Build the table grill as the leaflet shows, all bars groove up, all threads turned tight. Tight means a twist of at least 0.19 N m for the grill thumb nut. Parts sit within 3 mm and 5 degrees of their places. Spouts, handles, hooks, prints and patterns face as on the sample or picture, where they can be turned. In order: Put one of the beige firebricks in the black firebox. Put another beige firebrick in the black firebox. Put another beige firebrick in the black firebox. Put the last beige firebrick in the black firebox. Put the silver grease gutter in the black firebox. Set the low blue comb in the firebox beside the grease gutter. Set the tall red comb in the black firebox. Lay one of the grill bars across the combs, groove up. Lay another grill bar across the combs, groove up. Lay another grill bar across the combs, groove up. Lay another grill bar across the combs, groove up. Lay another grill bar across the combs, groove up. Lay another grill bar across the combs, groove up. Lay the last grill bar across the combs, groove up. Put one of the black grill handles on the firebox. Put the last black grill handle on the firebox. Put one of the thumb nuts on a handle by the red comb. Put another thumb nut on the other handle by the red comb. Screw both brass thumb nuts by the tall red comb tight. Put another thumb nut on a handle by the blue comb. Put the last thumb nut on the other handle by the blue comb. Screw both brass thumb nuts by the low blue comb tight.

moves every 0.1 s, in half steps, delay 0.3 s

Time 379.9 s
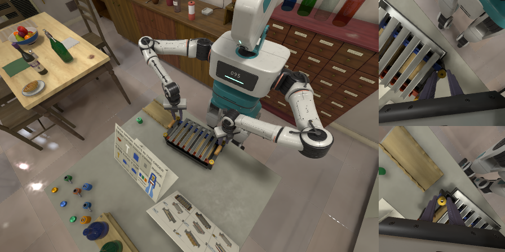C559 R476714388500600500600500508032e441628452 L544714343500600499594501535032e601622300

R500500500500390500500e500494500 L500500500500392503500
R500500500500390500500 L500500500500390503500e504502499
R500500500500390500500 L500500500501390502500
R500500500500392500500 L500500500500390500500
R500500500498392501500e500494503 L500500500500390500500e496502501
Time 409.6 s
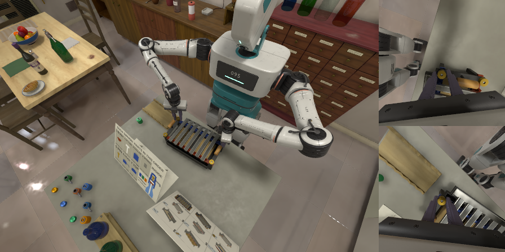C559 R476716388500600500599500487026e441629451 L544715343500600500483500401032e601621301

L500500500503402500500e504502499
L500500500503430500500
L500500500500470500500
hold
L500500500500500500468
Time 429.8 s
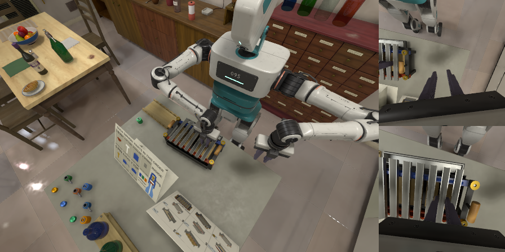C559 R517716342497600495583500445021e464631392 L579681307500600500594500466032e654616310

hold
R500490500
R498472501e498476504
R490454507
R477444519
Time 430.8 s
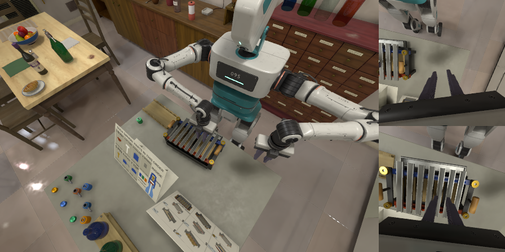C559 R510703347497600495583500445027e459623398 L579681307500600500594500466032e654616310

R422466559e466484592
R422468559e471490596
R421468558
R421468558
R423468557
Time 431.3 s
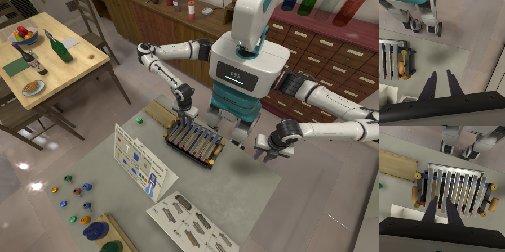C559 R489693363497600495583499445027e446619423 L579681307500600500594500466032e654616310

R424468556
R426468554
R437474546
R455482533
R474488519
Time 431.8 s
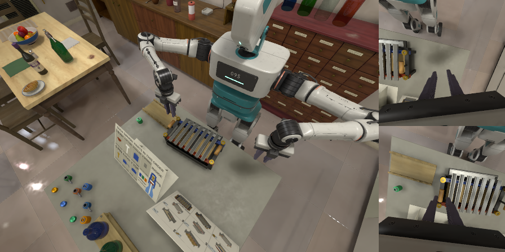C559 R468685378498600495584499445027e442621449 L579681307500600500594500466032e654616310

R489494508
hold
hold
hold
hold
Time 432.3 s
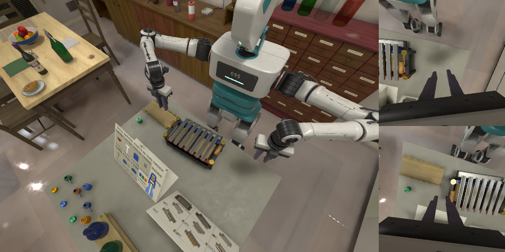C559 R459681385497600495583500445027e443622461 L579681307500600500594500466032e654616310

hold
hold
hold
hold
hold
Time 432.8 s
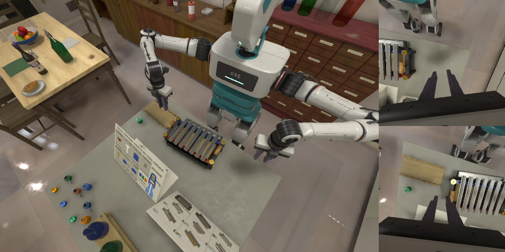C559 R459681385497600495583500445027e443622460 L579681307500600500594500466032e654616310

hold
hold
hold
hold
hold
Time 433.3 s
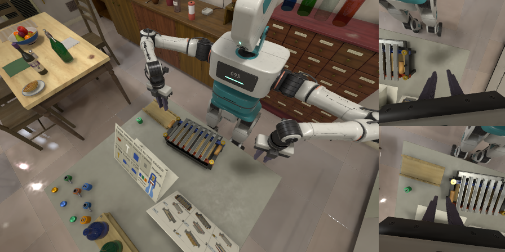C559 R459681385497600495583500445027e443622460 L579681307500600500594500466032e654616310

done
